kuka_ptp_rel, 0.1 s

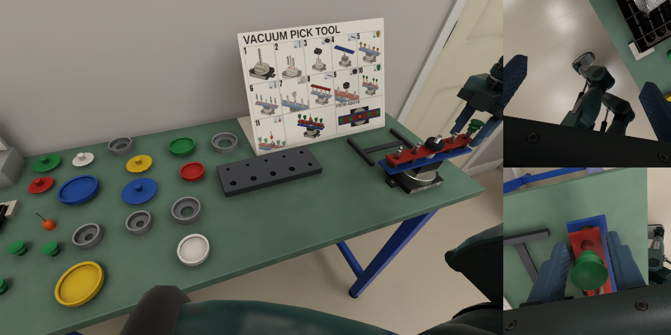R joints 49 82 -38 70 -98 99 -107, 381 -630 107, -1 1 -100, -100 -3 1, 37. L joints 89 107 -63 119 -77 112 -120, 252 479 217, 1 1 -100, 70 -71 0, 110. Torso joints 402. Base. Head -18 45. Camera 107 -25 452, 67 -22 -71, -31 -95 0

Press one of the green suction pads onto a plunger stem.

R: PTP_REL {A1 0.07, A2 -0.11, A3 -0.01, A4 -0.10, A5 -0.10, A6 0.05, A7 -0.03}
L: PTP_REL {A1 -0.02, A2 -0.08, A3 0.00, A4 -0.04, A5 -0.02, A6 0.01, A7 0.03}
